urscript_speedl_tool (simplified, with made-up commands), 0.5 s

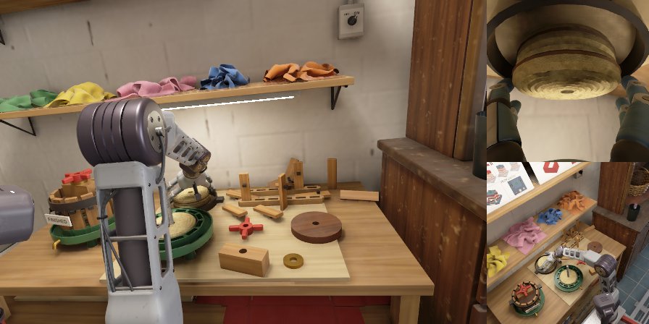R -239 397 953, -28 71 64, -92 0 -40, 126, tips 18 -83 142, 18 83 141, -18 83 141, -18 -83 141. Base. Camera 458, -3 31 95, 99 11 0

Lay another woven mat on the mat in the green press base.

speedl(in_tool([0.001, 0.000, 0.001, 0.00, 0.00, 0.00]), a=5)
rq_move(0)
set_thumb([0.000, 0.024, 0.011])
set_index([0.000, -0.020, 0.010])
set_middle([0.000, -0.021, 0.011])
set_ring([0.000, 0.018, 0.011])
set_base([0.000, 0.000, 0.000])
